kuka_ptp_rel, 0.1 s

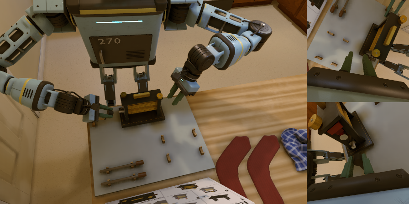R joints 79 53 -90 121 -83 43 -26, 325 -81 73, -17 70 -69, 95 -7 -31, 24. L joints 91 66 -73 136 -94 71 -2, 369 187 199, 14 -40 -91, -94 -33 0, 28. Torso joints 464. Base. Camera 867 11 872, -59 11 -80, 13 99 4

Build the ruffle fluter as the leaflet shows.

R: PTP_REL {A1 -3.10, A2 0.38, A3 2.05, A4 -1.47, A5 5.60, A6 -1.12, A7 -7.12}
R: GRIP(0.0)
L: PTP_REL {A1 0.52, A2 -4.49, A3 -0.23, A4 0.27, A5 -1.01, A6 1.45, A7 2.27}
